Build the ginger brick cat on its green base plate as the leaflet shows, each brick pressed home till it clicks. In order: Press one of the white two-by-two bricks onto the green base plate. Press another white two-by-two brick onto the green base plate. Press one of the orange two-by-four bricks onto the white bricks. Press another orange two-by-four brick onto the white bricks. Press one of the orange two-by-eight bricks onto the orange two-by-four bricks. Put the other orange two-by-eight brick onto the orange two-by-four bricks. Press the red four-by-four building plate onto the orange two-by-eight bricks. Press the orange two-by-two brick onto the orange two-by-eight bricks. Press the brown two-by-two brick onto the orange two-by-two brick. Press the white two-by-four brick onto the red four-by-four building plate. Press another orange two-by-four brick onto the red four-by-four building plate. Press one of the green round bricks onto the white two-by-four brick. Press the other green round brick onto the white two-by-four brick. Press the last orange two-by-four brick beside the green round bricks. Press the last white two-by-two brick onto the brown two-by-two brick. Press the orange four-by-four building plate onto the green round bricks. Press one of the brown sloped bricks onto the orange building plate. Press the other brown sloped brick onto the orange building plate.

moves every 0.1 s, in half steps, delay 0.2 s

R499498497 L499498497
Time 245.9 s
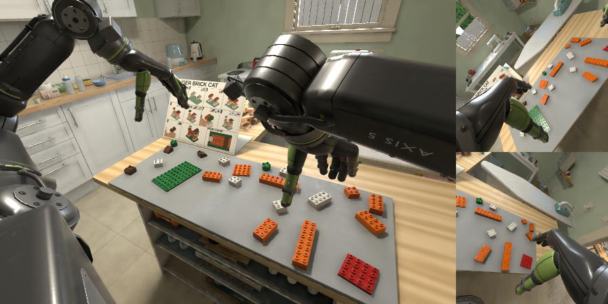C530 R532562323500600501578499563096t515488623i521606624m504606625r487607622l472604602e563524250 L459543372500600500422500438096t515512623i521394624m504394625r487393622l472396602e377535347

hold
R497500498501500503500 L502496497
R491504496500500510500e501502498 L502496497
R485508494500500517500e503502495
R480512494500502522500e507502493
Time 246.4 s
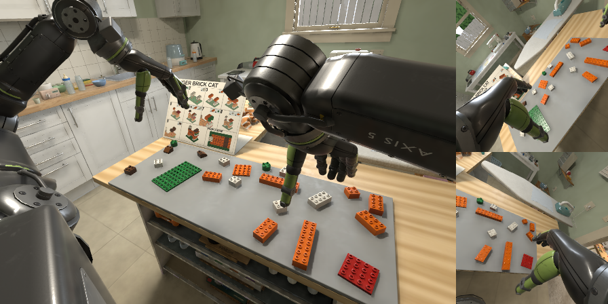C530 R531563323499600501578501563096t515488623i521606624m504606625r487607622l472604602e563524250 L459543372500600499422500438096t515512623i521394624m504394625r487393622l472396602e378535347

R474514492501502527500e508504491
R466514489501504534500e511506488
R459512489499506540500e512506486
R453506487500508546500e511504484
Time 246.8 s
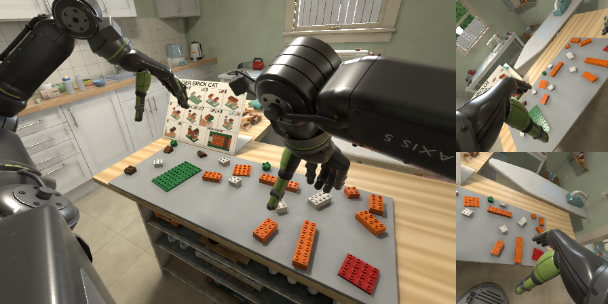C530 R525566322480598501577515562096t515488623i521606624m504606625r487607622l472604602e565525248 L459543372500600499422500438096t515512623i521394624m504394625r487393622l472396602e378535347

R449500486500510553500e514508480
R444492486498514559500e516512480
R441482486496518565500e518514478
R441470486494522571500e517512475
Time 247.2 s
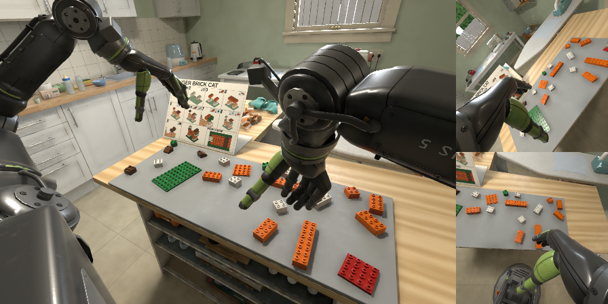C530 R513567320445584503570544556096t515488623i521606624m504606625r487607622l472604602e568526244 L459543372500600499422500438096t515512623i521394624m504394625r487393622l472396602e378535347

R446456490491526576500e517512473
R453440494488532581500e517514473
R466428501484536584500e516512470
R481416506480540588500e517516468
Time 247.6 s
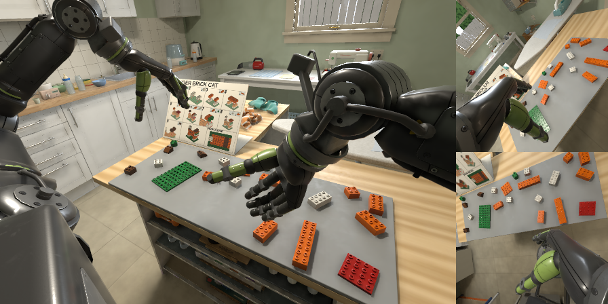C530 R499558319411543513544579542096t515488623i521606624m504606625r487607622l472604602e571529238 L459543372500600499422500438096t515512623i521394624m504394625r487393622l472396602e378535347

R500410514478544592500e518518464
R522410520474546594500e516516463
R548412526470548596500e516520463
R573420531466550598500e514518461
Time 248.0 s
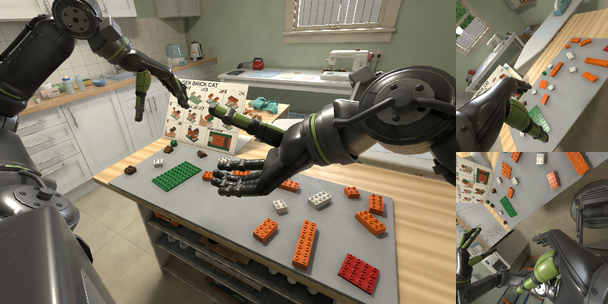C530 R496537322410483541492597522096t515488623i521606624m504606625r487607622l472604602e575532231 L459543372500600499422500438096t515512623i521394624m504394625r487393622l472396602e378536347

R597434533463550599500e513518460
R613454530463550599500e513524460
R628478525461550599500e511522459
R636504518459550598500
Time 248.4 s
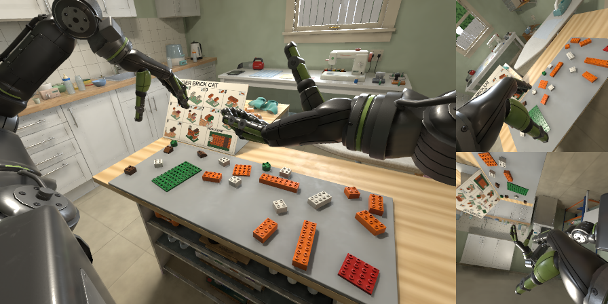C530 R512521330453450573438577513096t515488623i521606624m504606625r487607622l472604602e578535222 L459543372500600499422500438096t515512623i521394624m504394625r487393622l472396602e378536347

R638528508457550597500
R634548495457548594500
R626570483458548593500e504516459
R611584470459548588500e503522463
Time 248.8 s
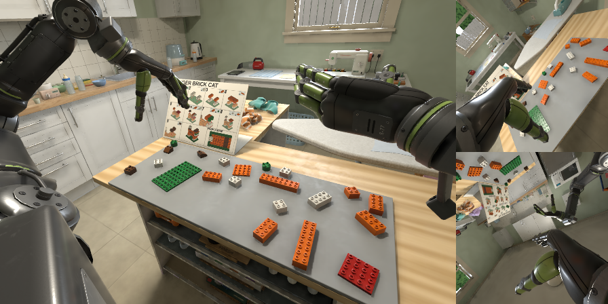C530 R548524335528474593406513532096t515488623i521606624m504606625r487607622l472604602e580540213 L459543372500600499422500438096t515512623i521394624m504394625r487393622l472396602e378536347

R594596458457546584500e501516467
R575600447459544581500
R556602439459542576500
R538598434461540570500
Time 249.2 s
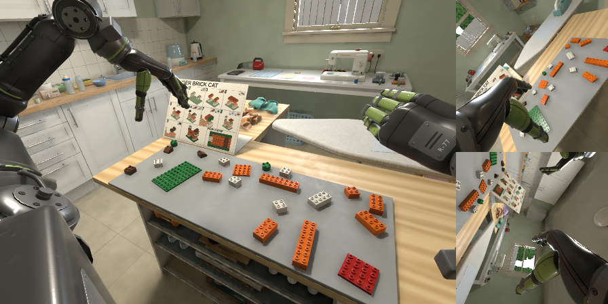C530 R573546328557534575430471566096t515488623i521606624m504606625r487607622l472604602e581543204 L460542372501600499422500438096t515512623i521394624m504394625r487393622l472396602e378536347

R523592428463536564500
R509584426464534560500
R500574430465530554500
R492562434467526548500
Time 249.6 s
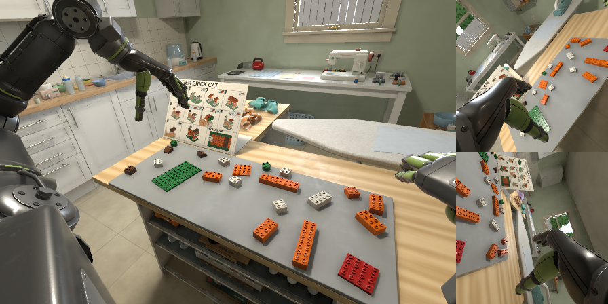C530 R580570312544579543471468590096t515488623i521606624m504606625r487607622l472604602e580545197 L459543372501600499422500438096t515512623i521394624m504394625r487393622l472396602e378536347

R486552439470524543500e497512486
R484542445473520535500
R482534451477516530500
R484524460481514524500
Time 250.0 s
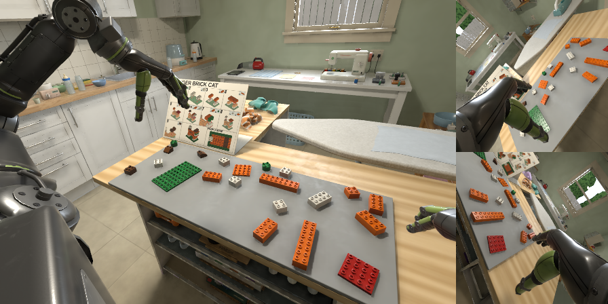C530 R577583299521596518497482598096t515488623i521606624m504606625r487607622l472604602e580547191 L459543372500600499422500438096t515512623i521394624m504394625r487393622l472396602e378536347

R488516468486510517500
R490510479491506513500
R494506488494504508500
R499500494
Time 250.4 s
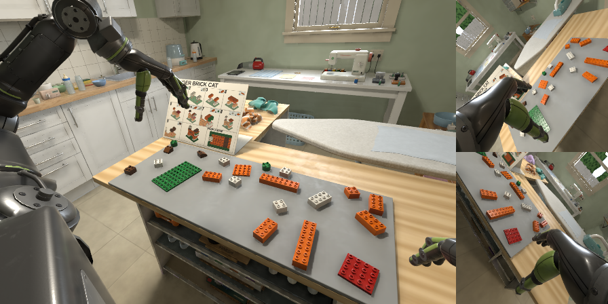C530 R573590288502600502510498600096t515488623i521606624m504606625r487607622l472604602e579548189 L459542372500600499422500438096t515512623i521394624m504394625r487393622l472396602e378536347

hold
hold
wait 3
R499498497
hold
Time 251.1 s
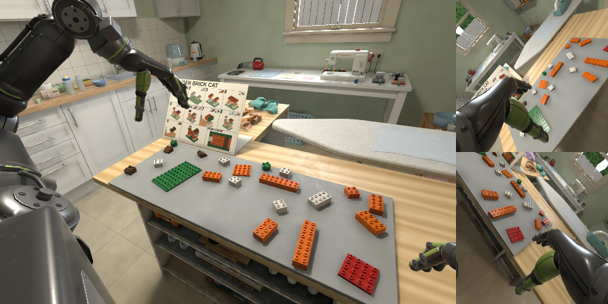C530 R572590288500600500511500599096t515488623i521606624m504606625r487607622l472604602e579548188 L459542372500600499422500438096t515512623i521394624m504394625r487393622l472396602e378536347

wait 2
B501505504
B502515510
B504525517
B505534524
B506543530
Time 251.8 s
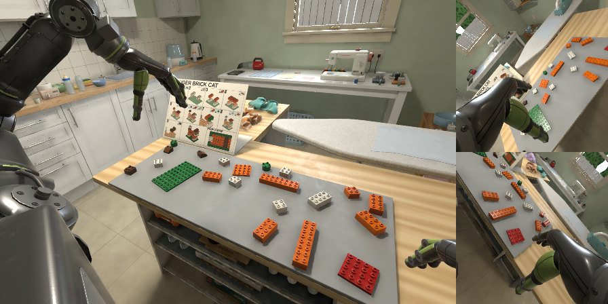C530 R572590289500600500510500599096t515488623i521606624m504606625r487607622l472604602e578548192 L458542372500600500422500437096t515512623i521394624m504394625r487393622l472396602e375536348

B506550535
B507554538
B507557540
B507559541
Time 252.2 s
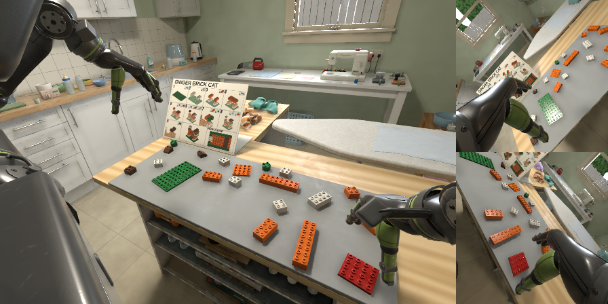C530 R559590312500600500502500600096t515488623i521606624m504606625r487607622l472604602e573548219 L439542386500600500428500431096t515512623i521394624m504394625r487393622l472396602e356536356

B507559541
B507557539
B507553536
B506545532
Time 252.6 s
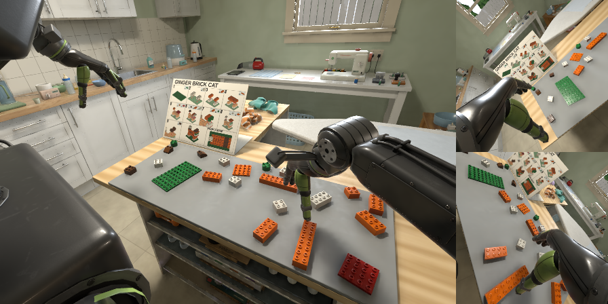C530 R532590350500600500488500599096t515488623i521606624m504606625r487607622l472604602e561548254 L403543406500600500438500422096t515512623i521394624m504394625r487393622l472396602e329536364

B505538527
R506498492 B504529521
B503520514
B502511507
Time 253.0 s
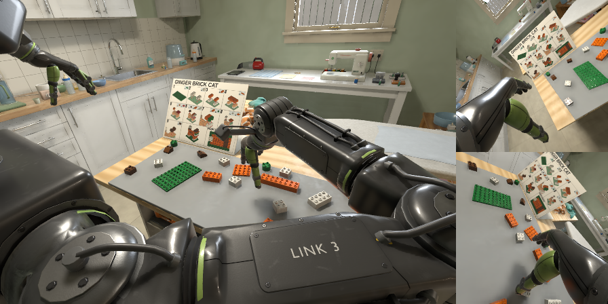C530 R509590375500600499478501598096t515488623i521606624m504606625r487607622l472604602e548548282 L375543418501600499446500416096t515512623i521394624m504394625r487393622l472396602e306536367

hold
hold
hold
hold
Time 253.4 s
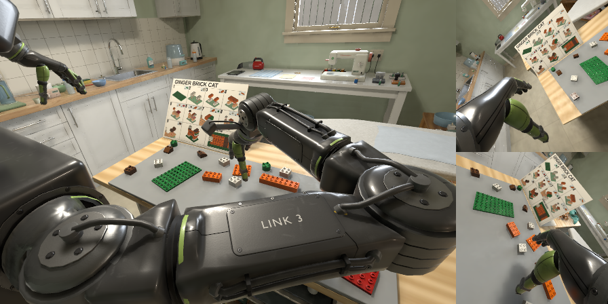C530 R503590380500600500476500597096t515488623i521606624m504606625r487607622l472604602e544548289 L368543420501600500448500414096t515512623i521394624m504394625r487393622l472396602e300535368

hold
hold
Lr500503501
Li501500500m501500500r500525500l501510505
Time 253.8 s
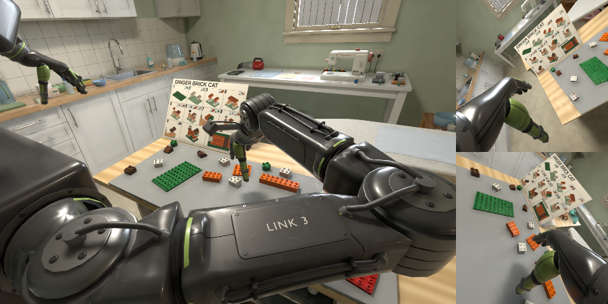C530 R503590380500600500476500597096t515488623i521606624m504606625r487607622l472604602e544548290 L368542420501600500448500414096t515512623i521394624m504394625r487393622l472396602e300536368

Li502500500m502500500r501555484l504540505
Lr502559458l507562484
Li502500500r502539446l506553457
Ll503526456
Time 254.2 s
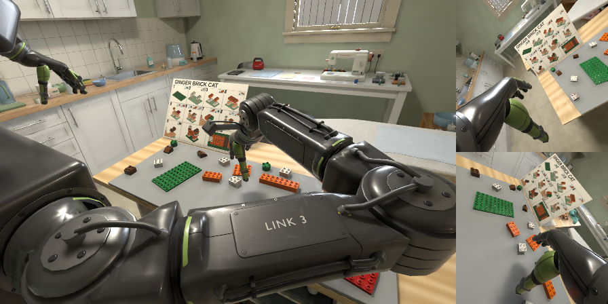C530 R503590380500600500476500597096t515488623i521606624m504606625r487607622l472604602e544548290 L368542420501600500448500414096t515512623i522395624m505394625r488421621l473409608e300536368

Ll500503472
Ll500500493
Lr500500499l501500498
Rr500498500 Ll501500498
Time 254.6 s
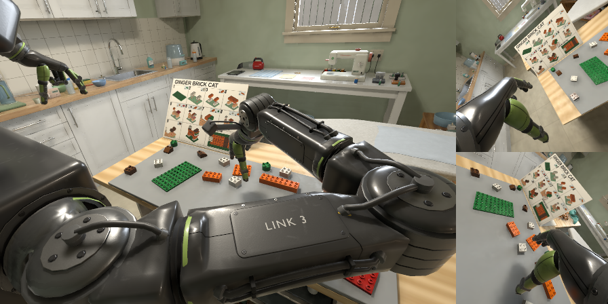C530 R503590380500600500476500597096t515488623i521606624m504606625r487607622l472604602e544548290 L368542420501600500448500414096t515512623i524395624m506394625r490460568l478462564e300536368

Ri501500500m501500500r500475500l501490505
Ri502500500m502500500r501445484l504460505
Rr502440459l507438484
Ri502500500r502461446l506447457
Rr502486464l503474456
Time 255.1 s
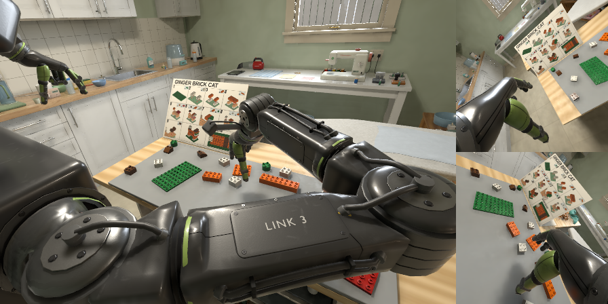C530 R503590380500600500476500597096t515488623i522606624m504606625r487592622l472599605e544548290 L368542420501600500448500414096t515512623i524395624m506394625r490460567l479461560e300536368

Rr501498487l500497472
Rr500500498l500500493
R505500496t500506501i500491501m500493500r500501496l501501496 L504500498t500494501i500509501m500507500
R516506491t500512501i500485501m500488500 L513512499500504500500t500488501i500515501m500512500
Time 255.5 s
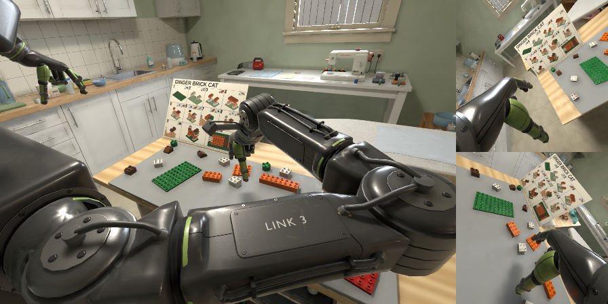C530 R503590380500600500476500597096t515488623i524605624m506606625r490540570l479538566e544548290 L368542420501600500448500414096t515512623i524395624m506394625r490460567l479461560e300536368

R529514483t500513501i500486501m500488500r500500497 L527526504500512500500t500487501i500514500m500512500
R551524472502500501500t500513500i500489500m500488500l500500499 L546548507500520500500t500487500i500511500m500512500
R571532464504500501500t500512500i500489500m500488500 L561566510501524498500t500488500i500512500m500512500e514532536
R581538461504502501500t500513500i500490500m500488500 L569574513503526499500t500487500i500512500m500512500e512516528
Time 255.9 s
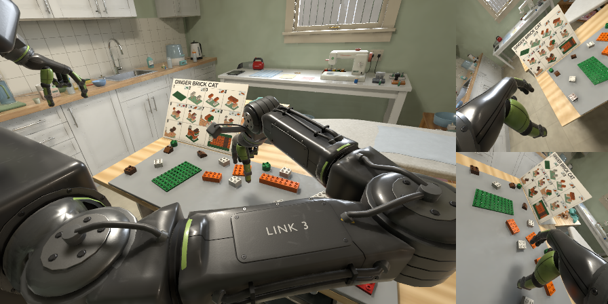C530 R507592378500600500476500597080t515498624i524592626m506596625r490541567l479539560e544549286 L371546421501600500445500417080t515502624i524409625m506404625r490460567l479461560e301537370

R576538460t500511500i500495500m500488500 L567572512503528499500t500489500i500505500m500512500e514492519
R567538463503500499500t500504500i500495500m501495500 L567570512501528498500t500496500i500504500m500505500e513460509
R554536471t500503500m501496500 L566570514501526498500t500497500m500504500e522432508
R535528481 L566572514501528498500r500500499e536418515
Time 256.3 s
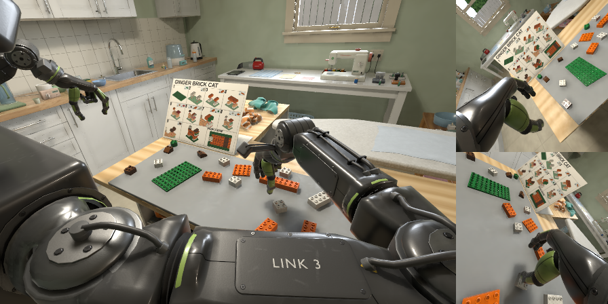C530 R523600370499600502476498597053t515513624i524580626m506581625r490540566l479539559e544553273 L385562423501600500429501429052t515487624i524421625m506419625r490460567l479461560e303541376

R517522490t501513498i499494499m500493498r500500498l500500498 L569574516502530497500t501488498i499507499m500507498r500500498l500499498e549434534
R505514496t500502500i500498500m500498500r500500499l501500500 L571576517502528497500t500498500i500502500m500502500r501500500l500500499
R502504501t500499500i500501500m500501500r500500501l500500501 L571578517502528497500t500501500i500499500m501499500
Rm500503501r500500501l500500501 L569578516502530497500r500500501
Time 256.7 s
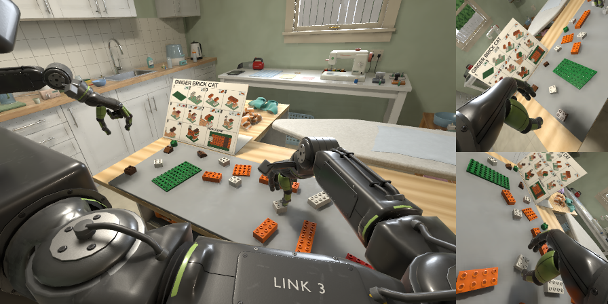C530 R531607366499600503476497597044t515518624i524576625m507577625r490540566l479539559e543555267 L400578427501600500416501446044t515483624i524424625m506424625r490460566l479461560e311524380

L567576515502530497500
L563572512502526497500
L549564510502522497500e558520550
L533548506499516497500e542518534
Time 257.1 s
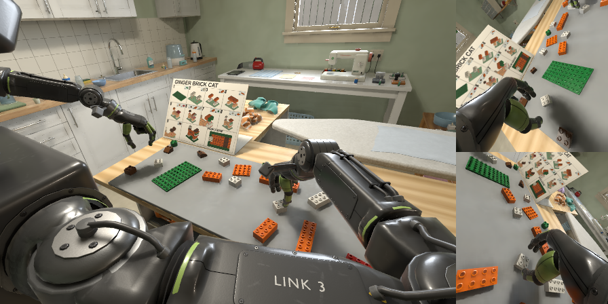C530 R531607366500600503476497597045t515517624i524577625m507577625r490540566l479539560e543555267 L413594430502600500407502463045t515483624i524424625m507423625r490460566l479461559e327522395

L517528504e524512519
L506512502e507506507
L501504498
L498500499
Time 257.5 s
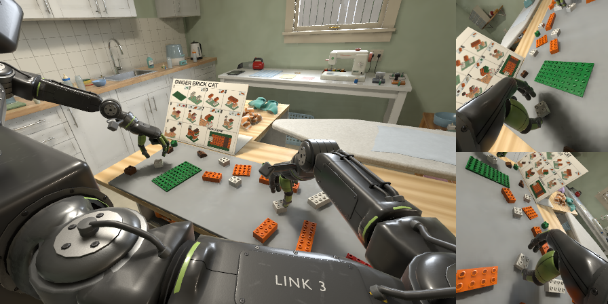C530 R531608366500600503476497597045t515517624i524577625m507577625r490540566l479539559e543555267 L423607432503600500403502477046t515483624i524423625m507423625r490460566l479461559e336525403

hold
hold
hold
hold
hold
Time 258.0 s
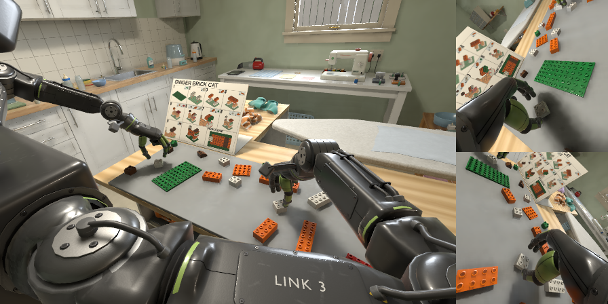C530 R531607366500600503476497597045t515517624i524577625m507577625r490540566l479539559e543555267 L423608432503600500403503477046t515483624i524423625m507423625r490460566l479461559e336525403

R497498498 L498496496
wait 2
R498498499
hold
L498502499
L498514499502498501500
L498526499t500497500i500501500m500501500
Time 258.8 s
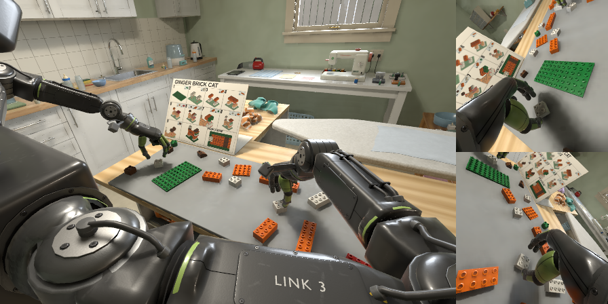C530 R531607366500600503476497597045t515517624i524577625m507577625r490540566l479539559e543555267 L423608432503600500403503477046t515483624i524423625m507423625r490460566l479461559e336525403

L499528497501498498500t501487498i500506499m499506499r500500498l500499499
L497522498t500496500i500502500m499502500r500500499l500499500
L498512499t501485497i499508499m499507498r500500498l501499499
L498506499t499500501i500503501m500504501r500500501l501500501
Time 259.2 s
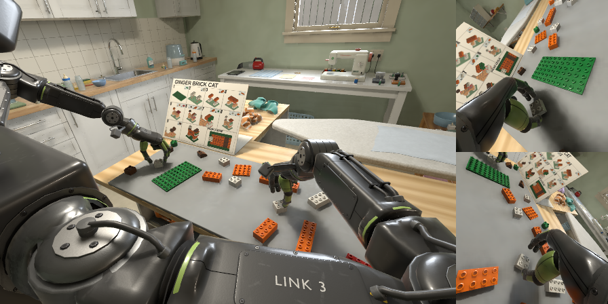C530 R531607366500600503476497597045t515517624i524577625m507577625r490540566l479539559e543555267 L423613432503600501403503475036t516477623i524427625m506426625r490460565l478461559e338525404

L498504499t499499501i500504501
Lt500499500i500501500m501500500
Lt502482495i499508498m500506497r500500498l500500498
L498496499t503469488i498515495m500513494r500500497
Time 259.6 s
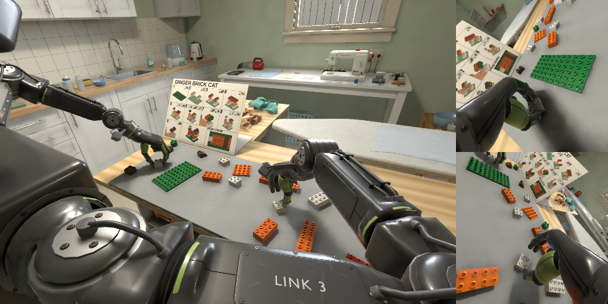C530 R531607366500600503476497597045t515517624i524577625m507577625r490540566l479539559e543555267 L423615432503600501403503475030t515475624i524430626m506429626r490460566l479461559e339526405

L499494497t504467486i498517494m499516494
L499484497t503467486i498520494m499518494r500500497l501500497
L498466499r500500497
L498444499
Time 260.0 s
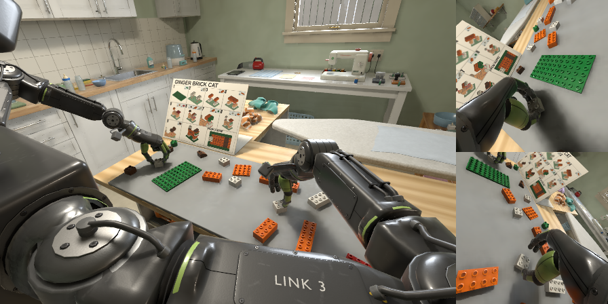C530 R531607366500600503476497597045t515517624i524577625m507577625r490540566l479539559e543555267 L423614432503600501403503475026t515471623i523430625m506430624r490460563l479461557e339526405

L500420500t504466485r500500497l500500498
L498412499
L499418497r500499497l500500498
L499436497
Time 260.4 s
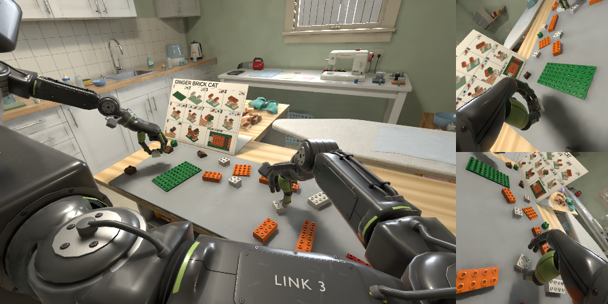C530 R531607366500600503476497597045t515517624i524577625m507577625r490540566l479539559e543555267 L423601432504600501403504475026t515471624i523431625m506431624r490460560l479460554e335523401

L500454500l500499498
L500476500
L498490499r500499499
L498496499
